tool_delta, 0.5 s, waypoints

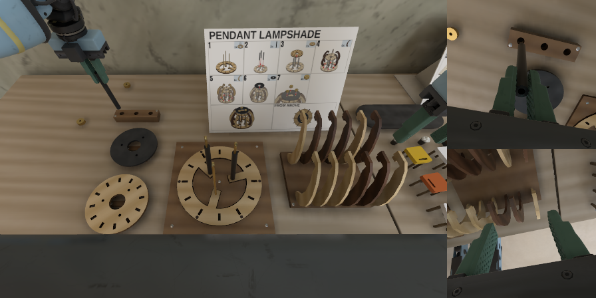R 356 283 213, -1 100 0, 100 1 0, 60. L -351 359 473, 0 100 -1, 100 0 1, 13. Base. Head 0 57. Camera 532, 0 84 54, 100 0 0

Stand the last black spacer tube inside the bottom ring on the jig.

R500500500 L419589431500500500487 B500500500
